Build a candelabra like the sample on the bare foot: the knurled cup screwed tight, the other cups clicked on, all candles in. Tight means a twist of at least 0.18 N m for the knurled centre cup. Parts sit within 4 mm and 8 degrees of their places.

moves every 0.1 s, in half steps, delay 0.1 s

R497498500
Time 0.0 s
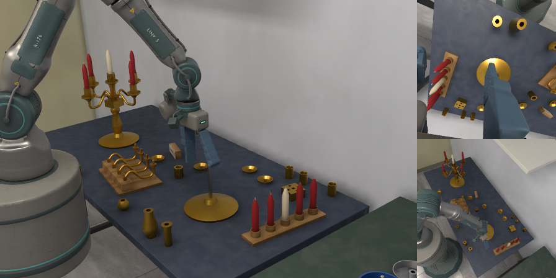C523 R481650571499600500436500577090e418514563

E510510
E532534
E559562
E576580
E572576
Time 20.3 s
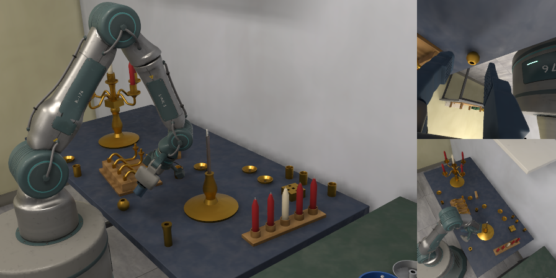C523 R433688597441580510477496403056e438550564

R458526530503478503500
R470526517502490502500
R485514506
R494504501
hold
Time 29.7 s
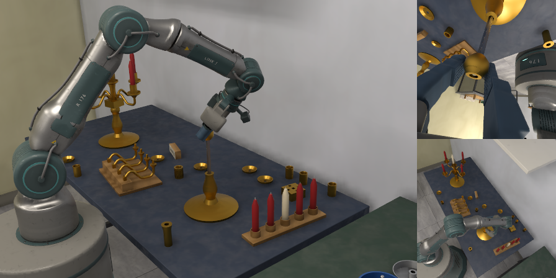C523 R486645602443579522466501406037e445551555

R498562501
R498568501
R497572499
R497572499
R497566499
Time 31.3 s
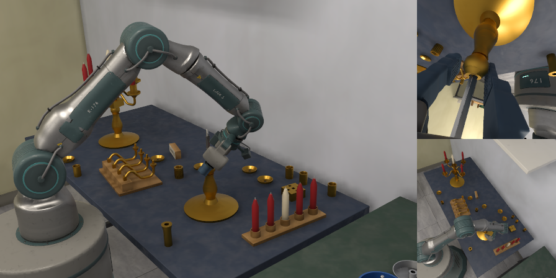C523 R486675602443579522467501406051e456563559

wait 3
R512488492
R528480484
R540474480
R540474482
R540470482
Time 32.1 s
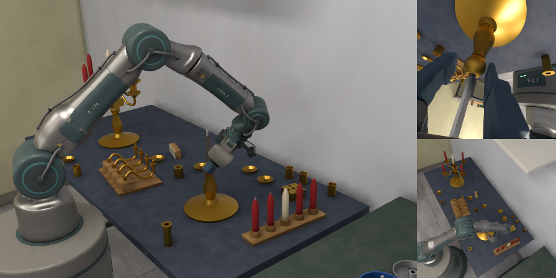C523 R491672600443579522467501406051e457563558

R539464485498504501500
R542460488497526499500
R547462490499550498500
R552468489499566498500
R553476493499570498500
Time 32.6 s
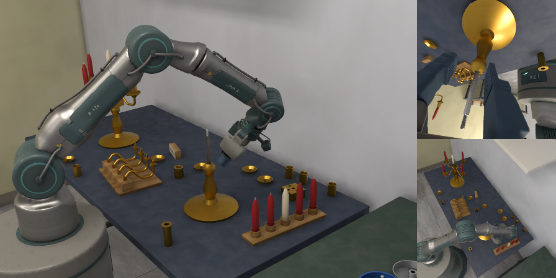C523 R503664596447579530451500413051e459563552

R554484500498572497500
R554488502497572497500
R551490504497572497500
R552494504498574496500
R551496508497574497500
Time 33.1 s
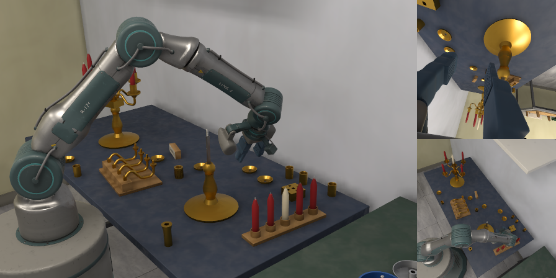C523 R518660595475581553409500459051e454556544

R550498509496572499500
R549502512496572499500
R548506514496572498500
R548508516498572498500
R545510519498572498500
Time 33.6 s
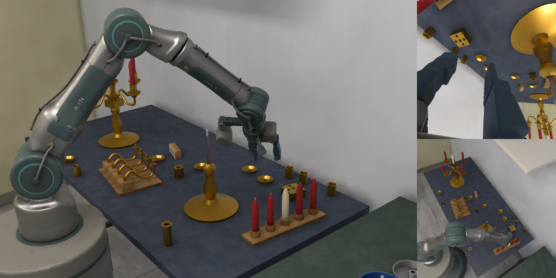C523 R531661598512583554402500522051e448551545

R544514520498570501500
R538516521498566501500
R531518520497558499500
R526514520497548500523
R520514519497538500500
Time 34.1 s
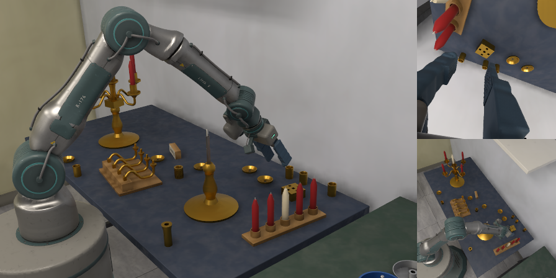C523 R541665602537584539429499570051e446552552

R519518521500532500500
R527534538500524500500
R536554556500516500500
R538574570
R531580572
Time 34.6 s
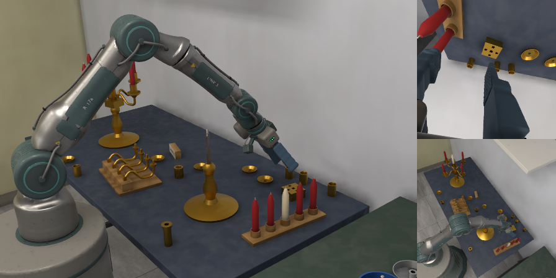C523 R550673611546585525453500588074e452560562

R521574563
R513564552
R510550537
R507538524501500498500
R505518512
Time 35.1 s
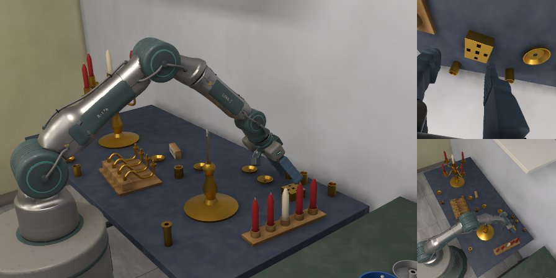C523 R556692625546585524453500589074e461576573

R500504504
hold
hold
R498498499
hold
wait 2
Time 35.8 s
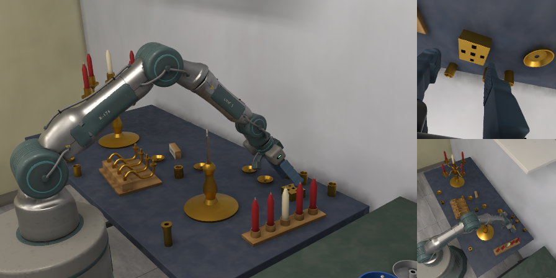C523 R556695627547585524453500588074e462579574

R498496499
hold
R499496497
hold
R498496499
hold
R503506504
R513522509500502500500
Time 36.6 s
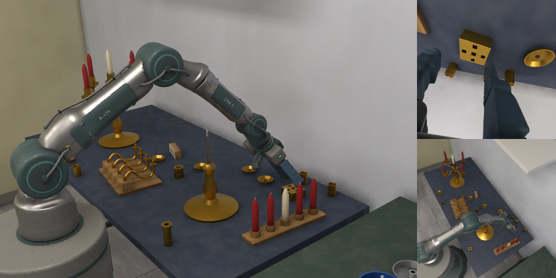C523 R557694627547585524453500588074e462579574

R520540513
R527546514
R524540510
R520530504
R512516499
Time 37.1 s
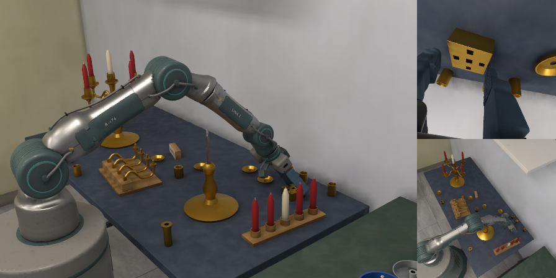C523 R562704630546585524454500589074e467589577

R505506498
hold
R498498499
R498498499500500500460
R498498499500500500460
R498498499501500498460
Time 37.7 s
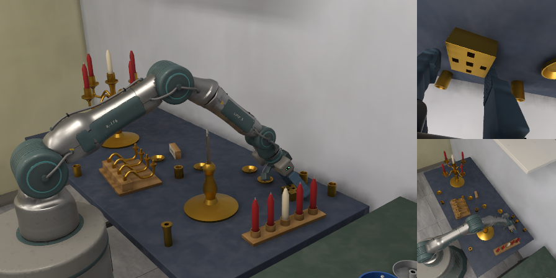C523 R564706630547585524454500589074e468592577

R498498499501500498460
R496498498500500500490
R496498498500500500490
R496498498500500500490
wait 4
R498484499
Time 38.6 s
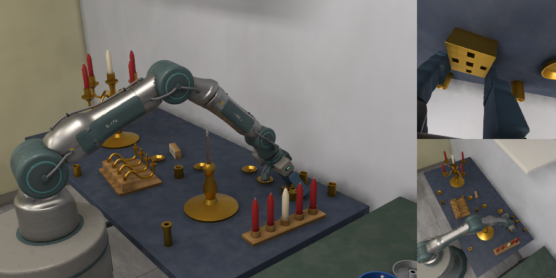C523 R564706630547585524454500589059e468592577

R498472499
R500460500
R497460501
R497470501
hold
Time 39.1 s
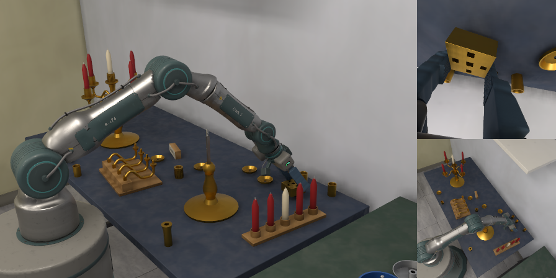C523 R564701630547585525454499589059e467588576

R498490499
hold
R496488498498500499500
R495468497498502499500
R489442494498506499500
R479412489497518501500
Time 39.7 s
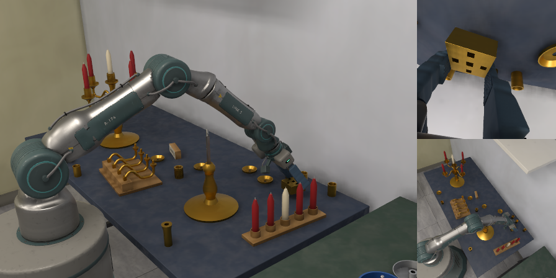C523 R564700630547585524454500589059e466586576

R470394485499530502500
R461380480500542500500
R452378475498548499500
R444376471498552499500
R437380467498556500500
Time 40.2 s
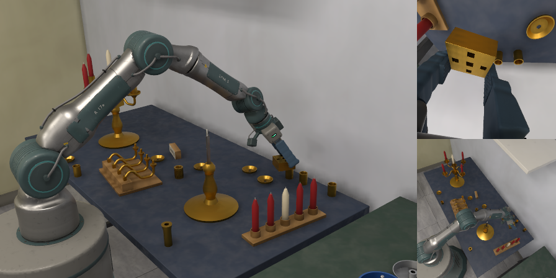C523 R556674625552585511481499598059e454568574

R432386463500558500500
R424392462500558500500
R415398456498560500500
R409402454498560500500
R401412452498558501500
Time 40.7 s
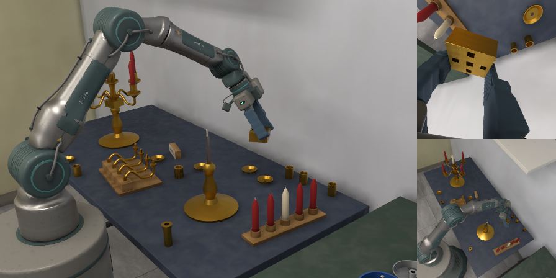C523 R539646616551585485530499595059e437553571

R397420449498556501500
R393436448498550501500
R395448451498546501500
R405468455498538501500
R420486464499528501500
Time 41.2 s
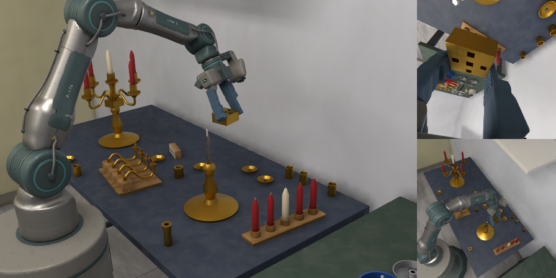C523 R516630605541584466566498575059e422542565

R443506473497518503500
R464518483499510504500
R482516491
hold
hold
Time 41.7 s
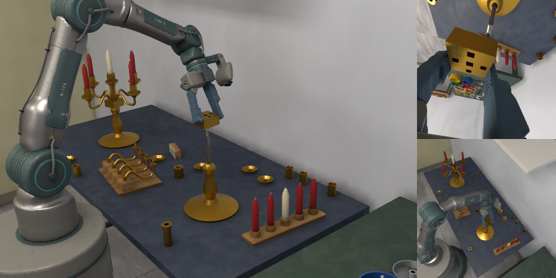C523 R501630599534584458579499561059e417539562

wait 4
R498496499
hold
hold
hold
R498500509
R501504521
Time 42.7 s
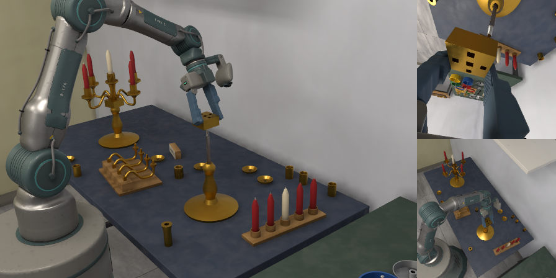C523 R501630598534584458579499561059e417539562

R502510530499500502500
R502512527498500503500
R501512516
R498510506
R497504500500498500500
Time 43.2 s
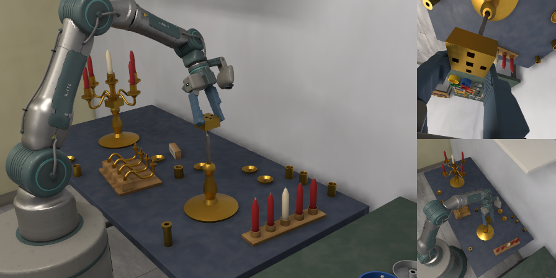C523 R502634604533584457579501561059e420542567

hold
hold
hold
R498496499
R498502499
R498506499
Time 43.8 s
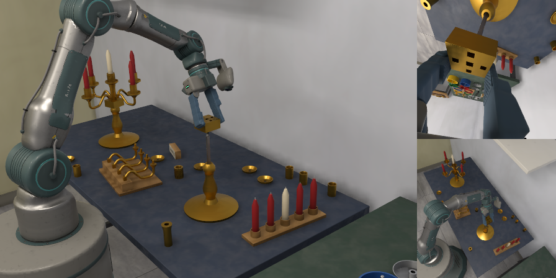C523 R502635604533584457578500562059e421543567

R497508498
R497506498
R497506498
R497506500
R497508500
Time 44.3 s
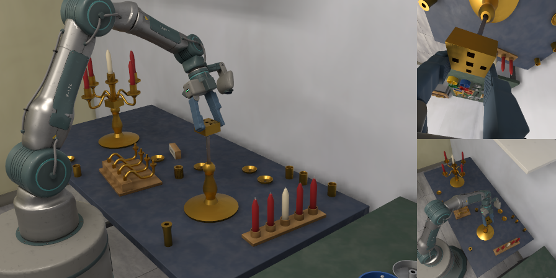C523 R502638604533584457578500562059e421543568

R497508500
R498506499
R498506499
R497506498
R497506498
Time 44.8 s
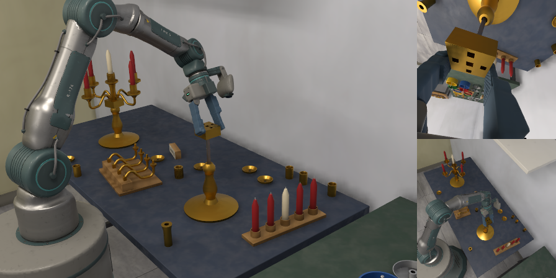C523 R502641604534584457578500562059e422544569

R498506499
R498506499
hold
R498498499
hold
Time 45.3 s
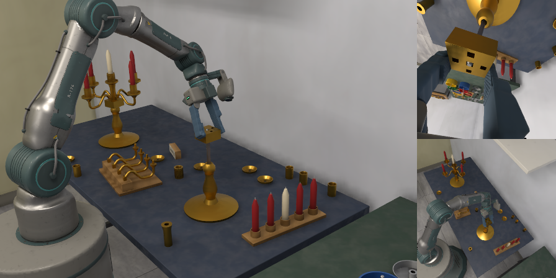C523 R502644604533584457578500562059e423545570

hold
R498516499
R498538499
R498558499
R497562500
R497560500
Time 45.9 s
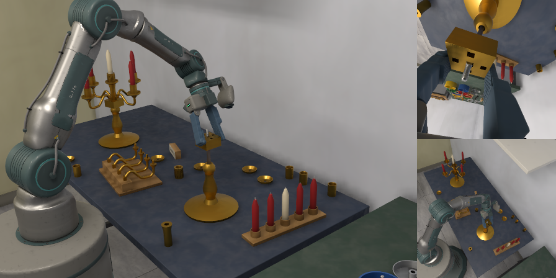C523 R502651604533584457579500562059e425547572

R498552499
R498536499
R498524499
R498510499
hold
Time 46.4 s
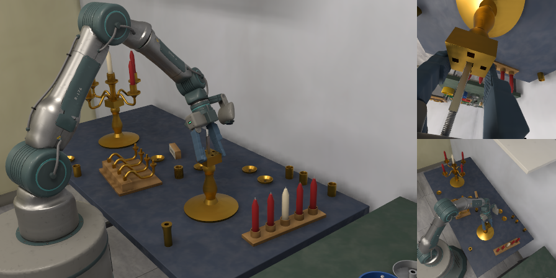C523 R502664604533584457578500562059e429551577

hold
R498500499501500498510
hold
hold
hold
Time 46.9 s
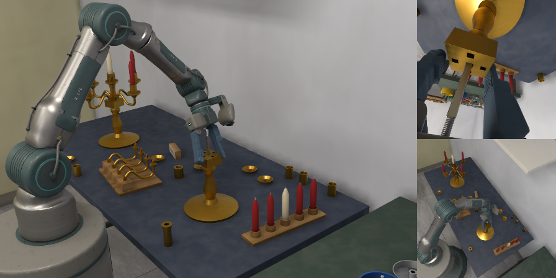C523 R502665604534584458578500562068e429551577

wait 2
R490488513
R482480529
R475474539
R473474534
R469470532
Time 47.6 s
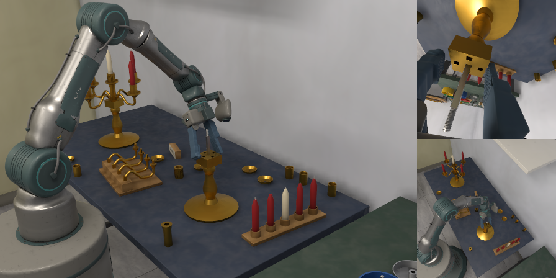C523 R499662609534584457578500562069e427551578

R464470530502498501500
R443486534505486507500
R420506539510468510500
R401526544514452517500
R393536549516442521500
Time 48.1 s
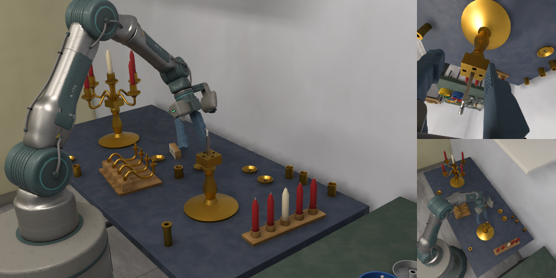C523 R487659618535586464572500570069e419547578

R393540550516436526500
R395538548513434527460
R399534545511436530460
R398534542507436531460
R398530544504436532476
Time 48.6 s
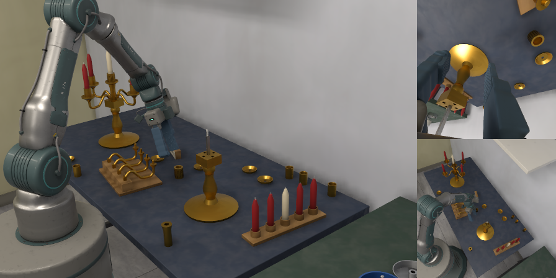C523 R460668631528596492525501597050e409542574

R395530542500436532500
R393530542498438530500
R396530540497442528500
R409528534495452523500
R426528527494462519500
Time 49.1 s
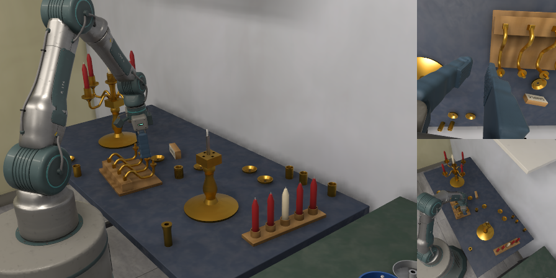C523 R433676642505600500471502596026e406544579

R448530518497476514500
R467528509498488508500
R486518502
R496506500501498503500
hold
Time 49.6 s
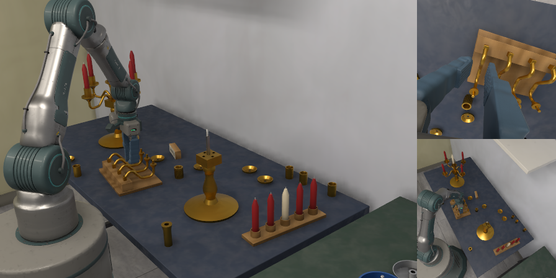C523 R421684646496600496452501588026e405549587

hold
hold
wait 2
R502496497
hold
hold
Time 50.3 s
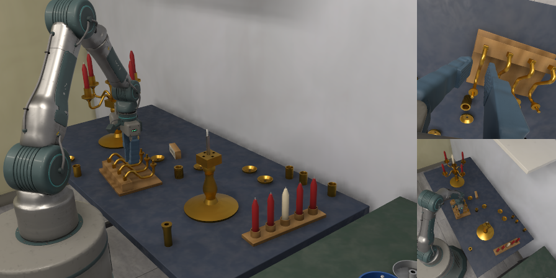C523 R422684647495600497452500588026e405549587

hold
R497518496
R494538494
R495552493
R498552492
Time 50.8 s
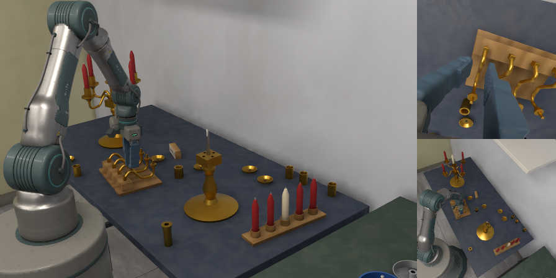C523 R421689646495600497452501588026e405550589

R499542490
R500530491
R501512494
hold
hold
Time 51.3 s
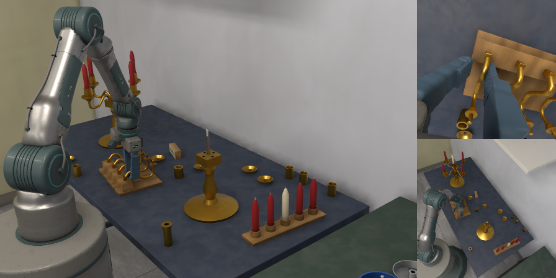C523 R421697645495600497452500588026e407555595

R499498497500500500474
hold
hold
hold
hold
hold
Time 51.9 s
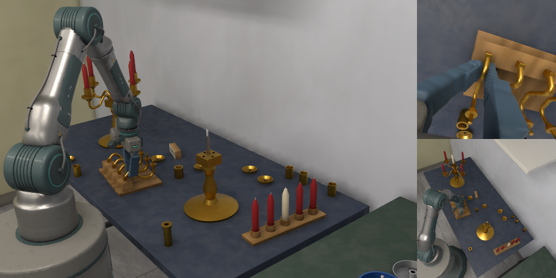C523 R421698645495600497452501588009e407555595

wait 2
R501482498
R502470497
R502460497
R499462497
R499462497
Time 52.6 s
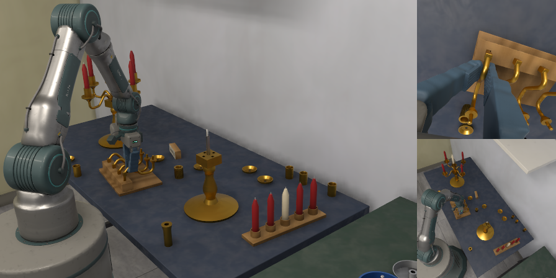C523 R421692645495600497452500588009e407552592

R499466497
R501476498
hold
hold
hold
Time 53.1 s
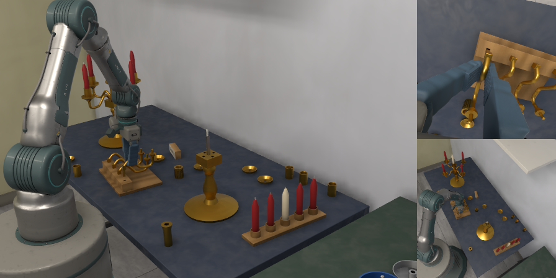C523 R421687645495600496452501588009e405549588

R506474494
R515450490
R534426484501498498500
R552418476501496498500
R572414469501496498500
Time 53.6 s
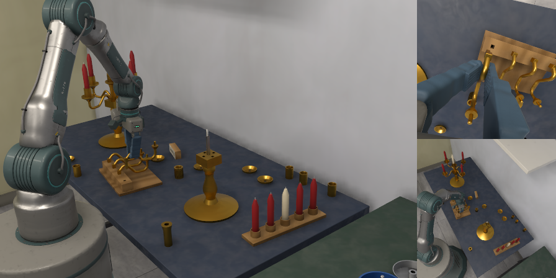C523 R426677643495600497451500587009e405546583

R584418463501494498500
R592426461499494497500
R596432460499494497500
R602440457499494497500
R606446455500494496500
